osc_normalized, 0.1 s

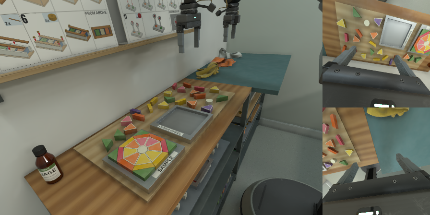R 545 -254 274, 0 0 -100, 0 -100 0, 110. L 558 175 299, 0 0 -100, 0 100 0, 110. Base. Camera 184 809 420, 59 -66 -47, -78 -62 -10

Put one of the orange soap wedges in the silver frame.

[0.000, 0.000, 0.000, 0.000, 0.000, 0.000, -1.00, 0.000, 0.000, 0.000, 0.000, 0.000, 0.000, -1.00, 0.031, -0.001, -0.073]
